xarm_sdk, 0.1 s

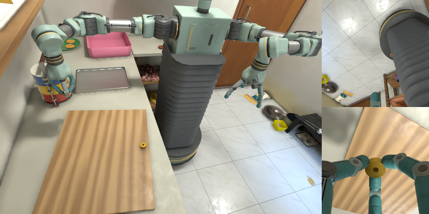R 324 -679 199, 0 0 -100, 12 99 0, 21, tips 0 -18 146, 16 9 146, -17 9 146. L 438 114 237, 0 0 -100, 0 -100 0, 142, tips 0 82 147, 71 -41 147, -71 -41 147. Base. Camera 987 -434 732, -70 20 -69, 18 98 10
right.set_servo_cartesian([323.6, -678.9, 198.6, 179.9, 0.1, 173.0])
right.set_gripper_position(128)
right.move_thumb(0.0, -18.3, 146.0)
right.move_index(16.0, 9.3, 145.7)
right.move_middle(-16.9, 9.2, 145.8)
left.set_servo_cartesian([438.1, 113.5, 237.4, -179.9, 0.1, 0.0])
left.set_gripper_position(850)
left.move_thumb(0.0, 82.0, 146.6)
left.move_index(71.1, -41.0, 146.5)
left.move_middle(-71.1, -41.0, 146.5)
base.move(0.0, 0.0, 0.0)

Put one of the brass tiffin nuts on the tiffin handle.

right.set_servo_cartesian([278.4, -717.1, 220.8, 179.8, 0.0, 176.5])
right.set_gripper_position(40)
right.move_thumb(0.0, -4.4, 139.3)
right.move_index(-1.6, -1.0, 136.3)
right.move_middle(1.0, -0.8, 136.3)
left.set_servo_cartesian([438.2, 113.7, 237.4, -179.9, 0.1, 0.0])
base.move(-0.2, 0.0, 0.0)
